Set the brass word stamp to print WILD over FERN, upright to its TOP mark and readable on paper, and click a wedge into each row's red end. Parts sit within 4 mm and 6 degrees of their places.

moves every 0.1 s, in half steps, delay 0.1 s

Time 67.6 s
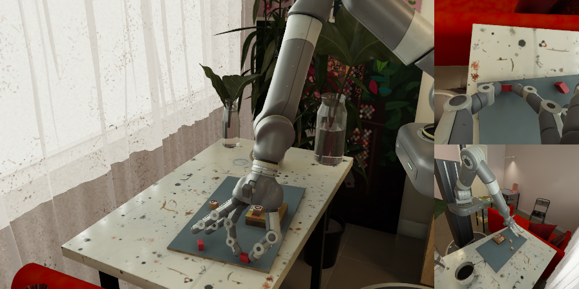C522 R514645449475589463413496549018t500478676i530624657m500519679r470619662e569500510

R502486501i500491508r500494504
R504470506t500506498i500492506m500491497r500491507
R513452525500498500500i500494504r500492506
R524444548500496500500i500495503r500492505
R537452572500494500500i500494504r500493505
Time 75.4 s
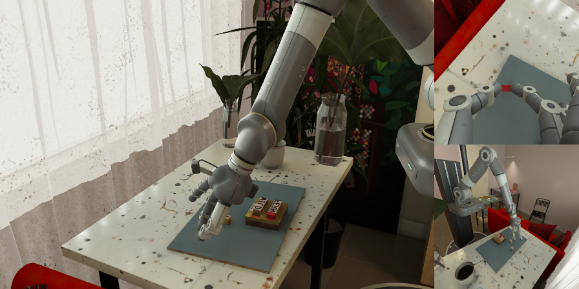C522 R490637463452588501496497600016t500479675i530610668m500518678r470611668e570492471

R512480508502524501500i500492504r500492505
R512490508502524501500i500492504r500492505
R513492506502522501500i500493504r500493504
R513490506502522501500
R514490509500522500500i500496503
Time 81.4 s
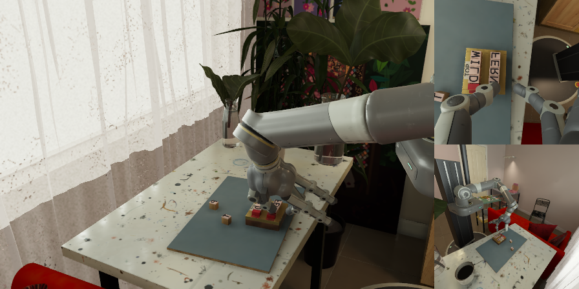C522 R537637481525588540592492461023t500476675i530625657m500523678r470625656e591544393

R503522499t500497502
R503522497
Rt500494503
Rt500493504
Rt500492504
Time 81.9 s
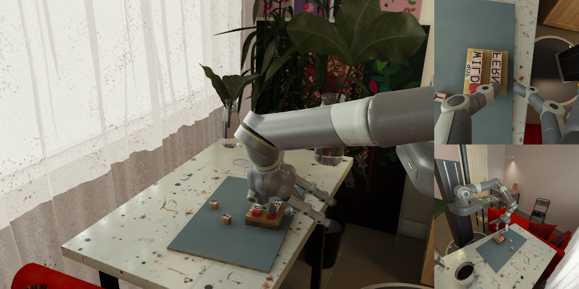C522 R537638481523588541592494461021t500478674i530625657m500523678r470625657e592545392

R505518497
R504506499t500491504
R503492499t500491505
R497488501t500491504
R490488505t500496502
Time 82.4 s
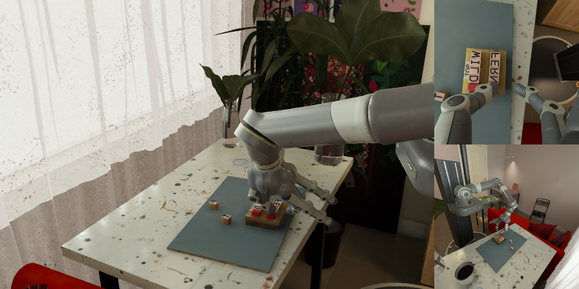C522 R537637481524589540592492461028t500472678i530625657m500523678r470625657e592544392

R475492511t500503498
R461496516
R461500516t500504498
R470504513
R485508506
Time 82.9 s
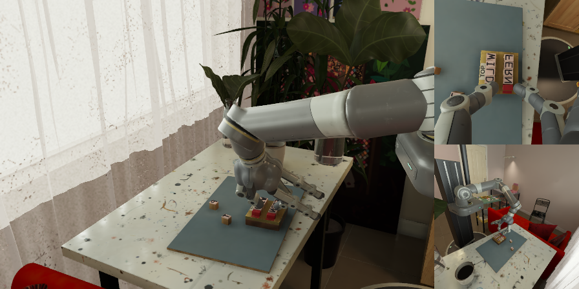C522 R529635484526588539592491461026t500473676i530625657m500523678r470625657e585544396

R496514501
R500516500
R502518501
R502526501
R503532499
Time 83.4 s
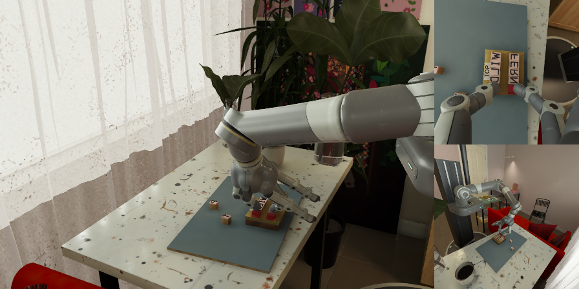C522 R527638485524588540592492461024t500476675i530625657m500523678r470625657e583546397

hold
R508530496t500495503
hold
Rt500493504
R508526496t500487504m500505500
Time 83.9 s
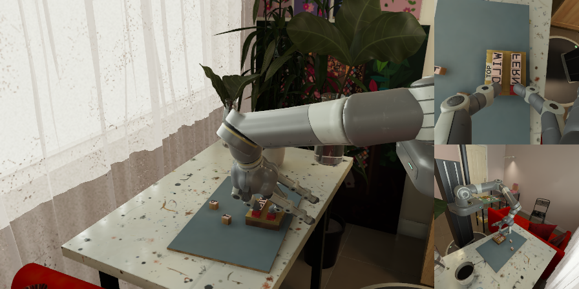C522 R527638485522588541592495461021t500478673i530625657m500523678r470625657e583547396

R508514496t500483504m500508500
R508496496t500481504
R509466497t500481504
R515436501t500485503
R528416499t500501500
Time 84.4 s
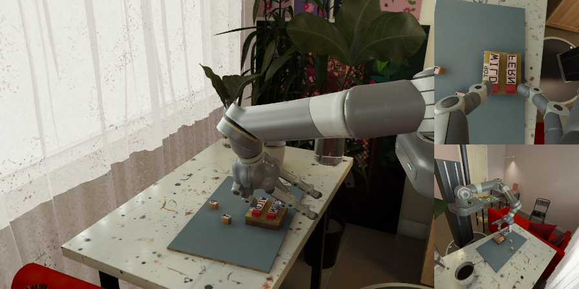C522 R529633484524589540592492461047t500461677i530625657m500530678r470625657e584544397

R537414498t500507498
R541422497t500509498
R541434497501502498500
R530458498
R518478498
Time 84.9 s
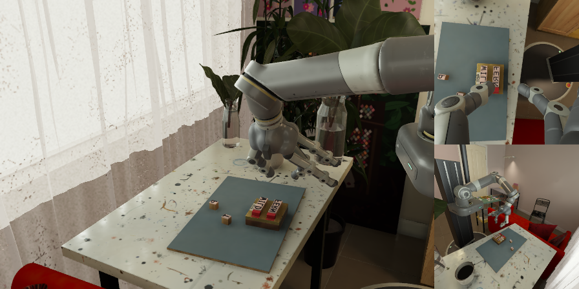C522 R539612484525589539592492461041t500466676i530625657m500531678r470625657e595529396

R509492499
hold
hold
hold
hold
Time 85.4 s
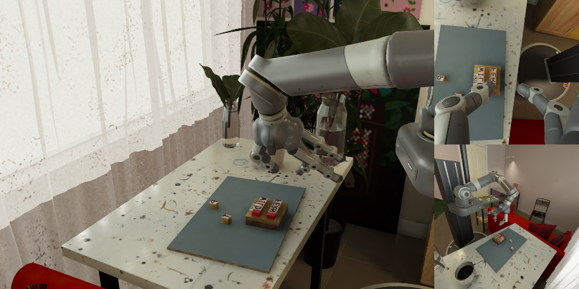C522 R541610483525588539592491461041t500467676i530625657m500531678r470625657e597527395

hold
hold
hold
hold
hold
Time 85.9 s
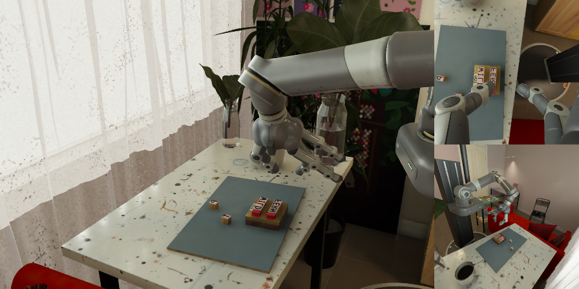C522 R541610483525588539592491461041t500467676i530625657m500531678r470625657e597527395

done
